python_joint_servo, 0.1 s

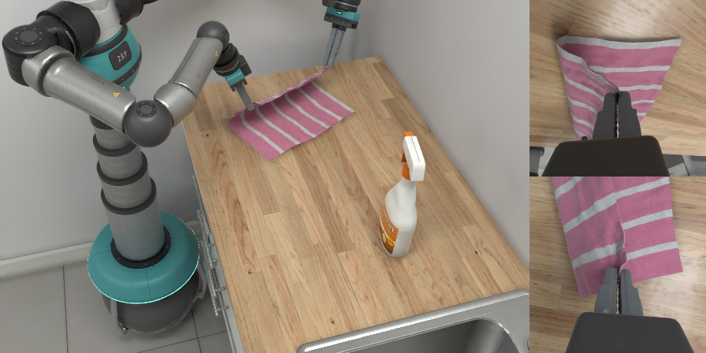R joints 80 8 -85 110 67 -83 51, 330 144 108, 21 29 -93, 78 -63 -3, 2. L joints 100 63 -117 53 134 -86 63, 425 400 108, 0 -50 -86, 98 -15 9, 2. Torso joints 306. Camera 914 -816 1043, -34 60 -73, 87 49 1
right.servo_j([1.402, 0.131, -1.475, 1.916, 1.174, -1.445, 0.886])
right.gripper.move(0.002)
left.servo_j([1.742, 1.106, -2.037, 0.921, 2.340, -1.508, 1.092])
left.gripper.move(0.002)
torso.move(0.306)

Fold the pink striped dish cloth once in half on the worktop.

right.servo_j([1.370, 0.110, -1.505, 1.776, 1.159, -1.471, 0.963])
right.gripper.move(0.000)
left.servo_j([1.729, 1.139, -2.048, 1.093, 2.277, -1.236, 1.350])
left.gripper.move(0.000)
